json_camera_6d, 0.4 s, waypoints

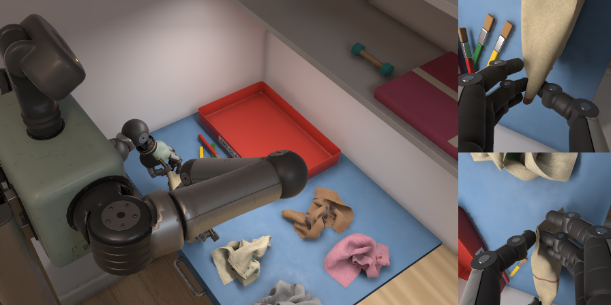R -56 205 1528, 21 39 90, -79 60 -8, 0, tips 0 -7 143, 23 22 147, 0 11 144, -23 22 146. L -194 57 1669, 30 49 82, -77 63 -9, 0, tips 0 6 142, 23 -22 147, 0 -12 144, -23 -21 146. Base. Camera 1349, 1 -69 -73
{"right": {"position": [-0.056, 0.205, 1.528], "rotation": [0.573, 0.696, -0.433, -0.793, 0.605, -0.077], "gripper": 0.000, "thumb": [0.000, -0.007, 0.143], "index": [0.023, 0.022, 0.147], "middle": [0.000, 0.011, 0.144], "ring": [-0.023, 0.022, 0.146]}, "left": {"position": [-0.194, 0.057, 1.669], "rotation": [0.560, 0.610, -0.561, -0.774, 0.627, -0.091], "gripper": 0.000, "thumb": [0.000, 0.006, 0.142], "index": [0.023, -0.022, 0.147], "middle": [0.000, -0.012, 0.144], "ring": [-0.023, -0.021, 0.146]}, "base": [0.000, 0.000, 0.000]}

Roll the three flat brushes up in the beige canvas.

{"right": {"position": [-0.056, 0.205, 1.528], "rotation": [0.573, 0.697, -0.431, -0.793, 0.605, -0.077], "gripper": 0.000, "thumb": [0.000, 0.001, 0.139], "index": [0.023, 0.022, 0.147], "middle": [0.000, 0.001, 0.140], "ring": [-0.023, 0.022, 0.146]}, "left": {"position": [-0.193, 0.058, 1.670], "rotation": [0.560, 0.608, -0.562, -0.773, 0.627, -0.092], "gripper": 0.000, "thumb": [0.000, 0.000, 0.139], "index": [0.023, -0.021, 0.147], "middle": [0.000, -0.004, 0.141], "ring": [-0.023, -0.021, 0.145]}, "base": [0.000, 0.000, 0.000]}
